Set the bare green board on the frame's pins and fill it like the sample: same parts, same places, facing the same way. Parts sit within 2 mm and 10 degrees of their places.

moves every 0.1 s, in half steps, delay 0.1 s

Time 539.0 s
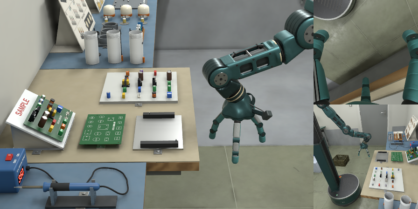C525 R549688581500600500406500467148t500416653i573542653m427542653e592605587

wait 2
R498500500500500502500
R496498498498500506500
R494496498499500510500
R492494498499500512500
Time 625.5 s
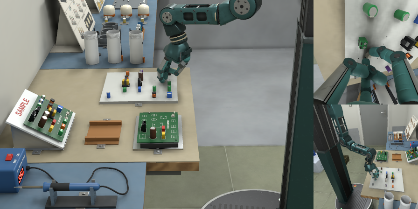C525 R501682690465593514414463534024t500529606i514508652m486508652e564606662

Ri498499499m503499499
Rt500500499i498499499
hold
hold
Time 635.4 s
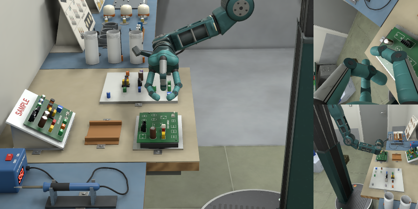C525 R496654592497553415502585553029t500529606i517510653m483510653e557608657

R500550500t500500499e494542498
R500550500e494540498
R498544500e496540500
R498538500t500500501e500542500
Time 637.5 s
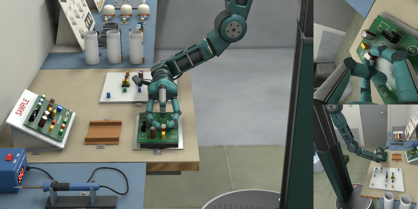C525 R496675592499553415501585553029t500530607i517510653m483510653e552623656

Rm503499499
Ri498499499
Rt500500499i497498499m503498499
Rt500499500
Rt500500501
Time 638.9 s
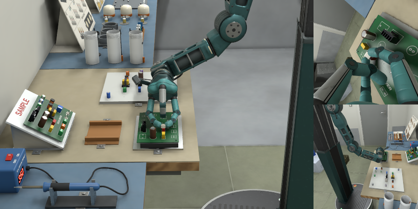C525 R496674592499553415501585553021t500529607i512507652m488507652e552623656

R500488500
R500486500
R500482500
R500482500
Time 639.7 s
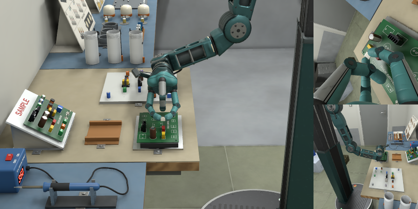C525 R496669592499553415501585553021t500528607i512507652m488507652e555624657

hold
R502494506494500508500
R505490512489500521500
R507490514490494539500
R507494516493484556500
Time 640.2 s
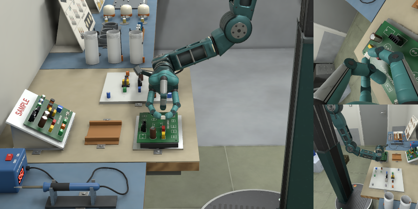C525 R496667593494549413492587549021t500528607i512507652m488507652e557624657

R505498514498476572500
R503500512502472580500
R503500510506472584500
R505500510510470584500
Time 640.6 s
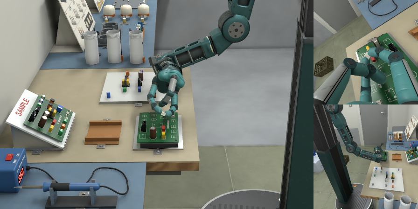C525 R497667596484542411440568542021t500528607i512507652m488507652e554624658

R505498510516468581500
R504498508518468579500
R504498508522466579500
R502498508524464579500
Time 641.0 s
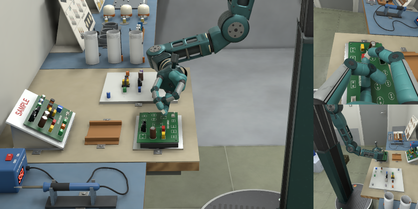C525 R498667598480541411405515529021t500528607i512507652m488507652e556624658

R500498506526462577500
R502500506528460573500
R502500508532456568500
R500498508534452566500
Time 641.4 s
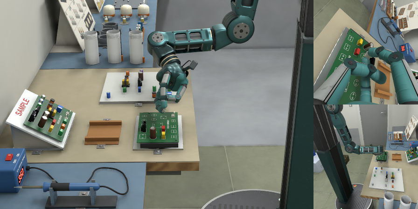C525 R498666600480548414409458498021t500528607i512507652m488507652e559624657

R500498506535448562500
R500498506535444560500
R500498506533440558500
R502500506531438554500
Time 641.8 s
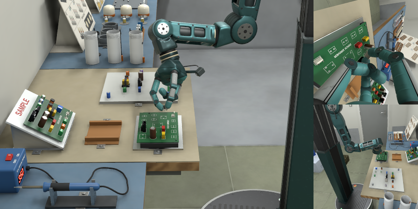C525 R499666601488561422446430453021t500528607i512507652m488507652e560624655

R502500506529436553500
R500500506527432551500
R500500508525430547500
R502500508524426543500
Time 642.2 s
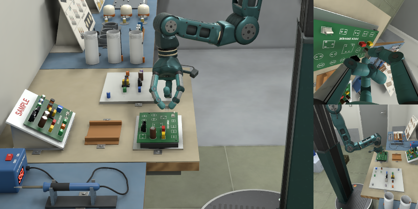C525 R499667603498574432505433426021t500528607i512507652m488507652e561625654

R502502508520424539500
R502502506518422535500
R502502506516418529500
R500504506513416523500
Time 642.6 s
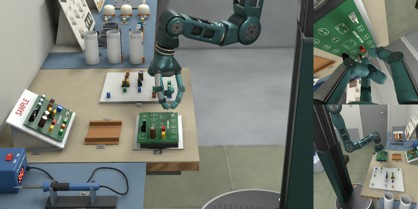C525 R500667605511584447562453438021t500528607i512507652m488507652e562625654

R500506508511416515500
R500510508510416503500
R498516506515422481500
R496520502522434461500
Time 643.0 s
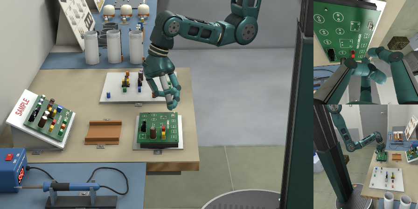C525 R501669607533589468591461484021t500528607i512507652m488507652e553623650

R494524498526458455500
R494528498528478456500
R498528500520490469500
R502526502511496483500
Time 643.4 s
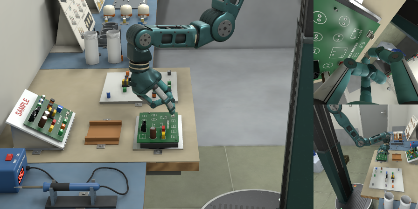C525 R500674607565576497576435498021t500528607i512507652m488507652e534614639

R504520502506498494500
hold
hold
hold
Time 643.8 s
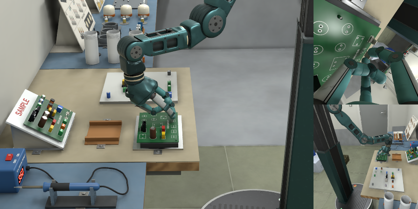C525 R501677608569573501573431497021t500528607i512507652m488507652e531613638

R500504498
R500506496502502502500
R500506498
hold
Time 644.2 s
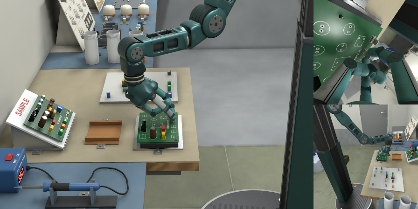C525 R501678607568573501573432496021t500528607i512507652m488507652e532613637

R500502500
hold
hold
hold
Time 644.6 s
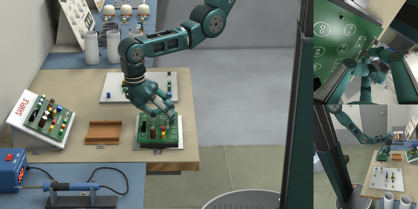C525 R501679607568573501573432496021t500528607i512507652m488507652e532613637

R500500502498500498500
R500500502496500494500
R498500502496500496500
R498500500
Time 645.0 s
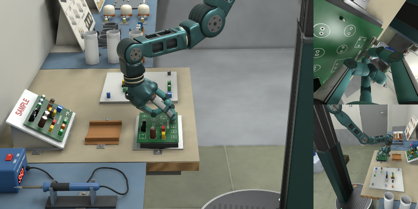C525 R501679608570572499571430497021t500528607i512507652m488507652e530612637

hold
hold
R502500500
hold
hold
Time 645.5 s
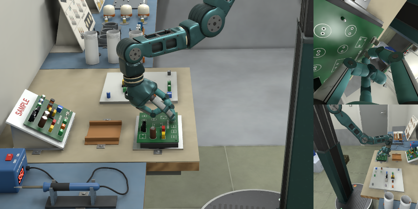C525 R501679607570572499572430497021t500528607i512507652m488507652e531612638

hold
hold
hold
R500502500
R500504500
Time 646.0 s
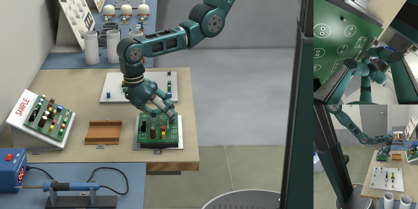C525 R501679607570572499572430497021t500528607i512507652m488507652e531612638

hold
R500502500
R500502500
hold
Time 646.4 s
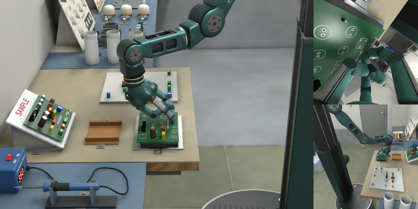C525 R501679607570572499572430497021t500528607i512507652m488507652e531612637

hold
R500500500
R500502500
hold
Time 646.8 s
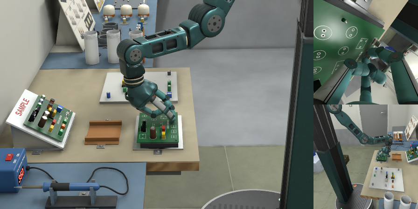C525 R501680607570572499572430497021t500528607i512507652m488507652e531612637

hold
hold
Ri502501500m498501500
Rt500500499
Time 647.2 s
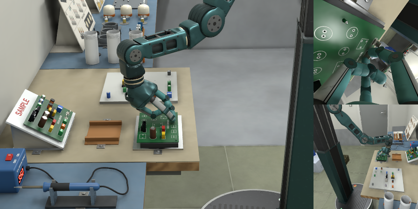C525 R501680607570572499572430497022t500528607i512507652m487507652e531612637

hold
Rt500500499i502501500m498501500
Rt500501498
Rt500501499
Rt500501501
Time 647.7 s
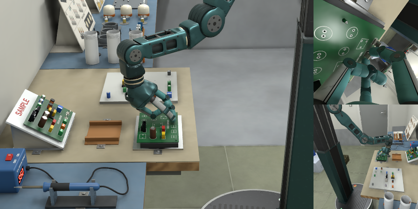C525 R501680607570572499572430497026t500529605i515509652m485509652e531612637

hold
hold
R500496500
R500484500i500500501e500482500
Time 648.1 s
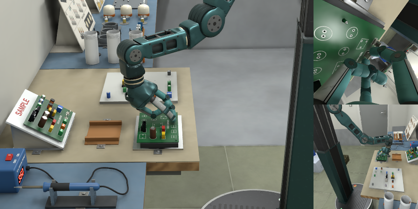C525 R501679607570572499572430497026t500530607i515509652m485509652e531612637

R500466500t500499500e498464500
R500452500e500456500
R500446500t500500499e502458502
R500452500t500501500e500458500
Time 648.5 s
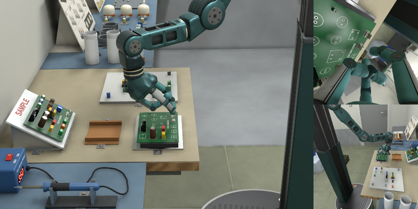C525 R501670607570572499572430497026t500529606i515509653m485509652e531604638

R502458500e500458500
R500460500e498458500
R500468500t500499500e498456500
R500484500e496468498
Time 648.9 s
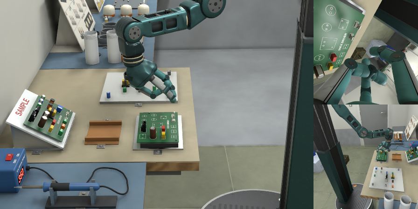C525 R501662607570572499572430497027t500530606i515509653m485509652e531595638

hold
hold
Rt500501500
R500498502
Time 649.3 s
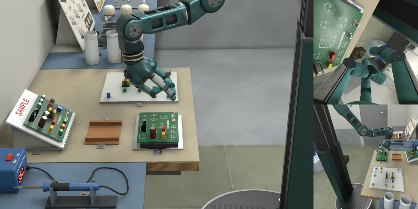C525 R501661607570572499572430497026t500529607i515509653m485509652e530593637

Rt500494514i498499499m502499500
R493498512t500456543i503502500m497502501
R484500529502502502500t500456541
R471500550506508508500t500462526
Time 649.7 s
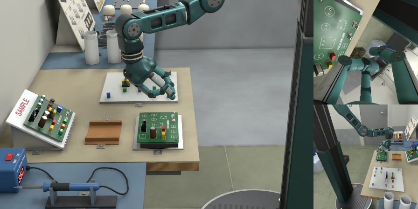C525 R499661610569572499572431497011t500497645i517510653m483510653e530593639

R460498568513514513500t500482508m498501500
R452498583519524521500
R451498589526532529500
R453498589528540537500
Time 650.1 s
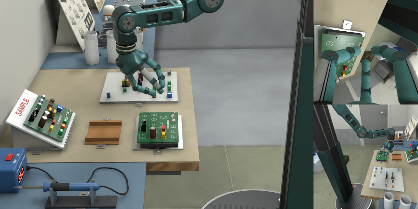C525 R489661627558582498579444475025t500479653i518511653m482511653e532596645

R455498587528546541500
R454498585526550541500
R454498583522552541500
R454500583516550539500
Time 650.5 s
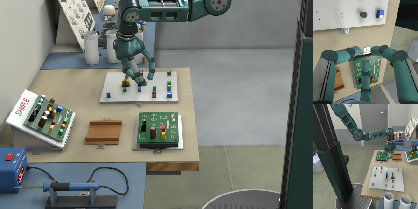C525 R479661645530595498575475439026t500479653i518511653m481511653e538600651

R452500585514550537500
R453500587510544534500
R452500583505536528500
R462508568503526520500
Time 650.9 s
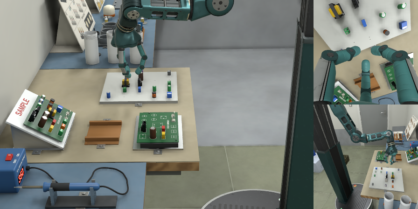C525 R468661663506600499554496416026t500479653i518511653m481511653e540601656

R471520550503516512500
R484538531
R493552512500502502500
R498552502
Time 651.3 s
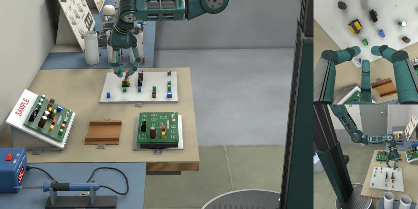C525 R463669671501600499548499412026t500479653i518511653m481511653e537599658

R500542500
R500524500
hold
R500500500
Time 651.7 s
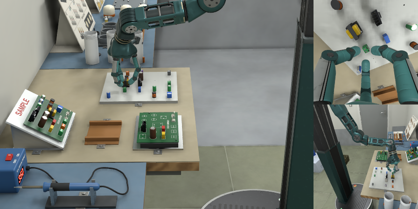C525 R463675671500600499548499412026t500479653i518511653m481511653e535599658

hold
R500502500
R500510500
R498520500502500500500
R498526498
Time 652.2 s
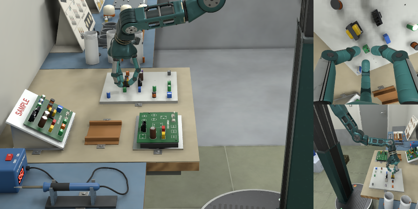C525 R463676671500600499548499412026t500479653i518511653m481511653e534598657

R500524498
R502516500
R500506500
hold
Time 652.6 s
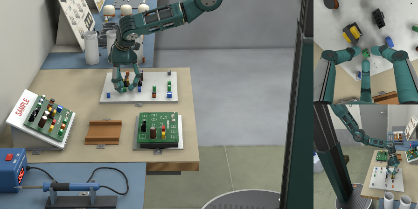C525 R463680671500600500548500412026t500479653i518511653m481511653e532597657

hold
Rt500505500i495497500m504498500
Rm505497500
Rt500505500i495497500
Rt500505500i494497500m505497500
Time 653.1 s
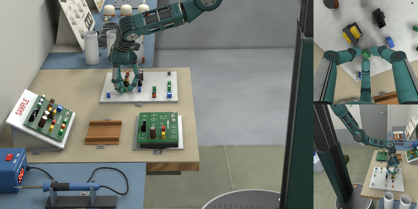C525 R463680671500600500548500412017t500483653i514508653m485509653e532597657

Rt500505500i494497500m505497500
Rt500502499i497498498m503498498
Rt500505496i492495494m508495495
Rt500510494i487492491m513493492
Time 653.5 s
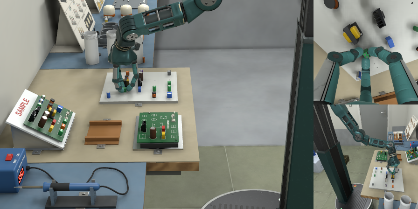C525 R463680671500600500548500412013t500485653i513507654m487508653e532597657

Rt500511494i485492491m514492492
R500502500t500510495
R500504500
hold
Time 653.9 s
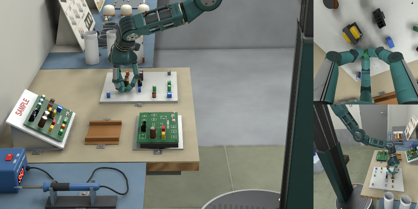C525 R463681671500600500548500412011t500486652i512507652m487507652e532597657

hold
R500486500
R500470500
R502462496
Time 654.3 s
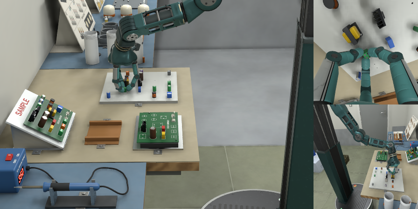C525 R463679671500600500548500412011t500486652i512507652m487507652e534598657

R507462490
R514470469
R525482445500502500500
R538492418
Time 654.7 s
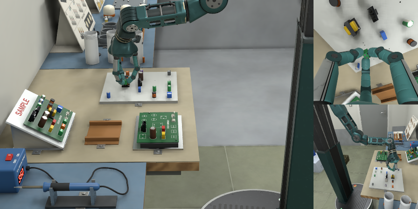C525 R465672666500600500548500412011t500486652i512507652m487507652e539600655

R545498399
R548500391
R550502389
R548500391
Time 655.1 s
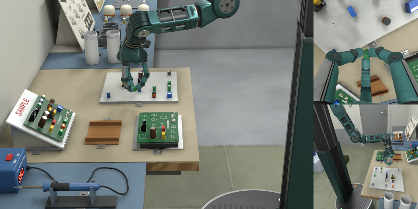C525 R475671645499600501547501412011t500486652i512507652m487507652e546602649

R550500391
R550500389
R548502389498502498500
R548502389
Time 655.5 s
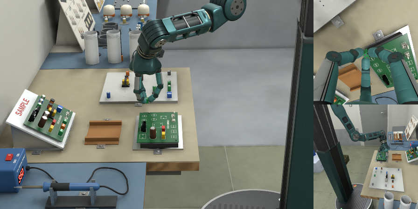C525 R486671621499600501547501412011t500486652i512507652m487507652e547601641

R548500389
R550500389
R548500393
R543504408
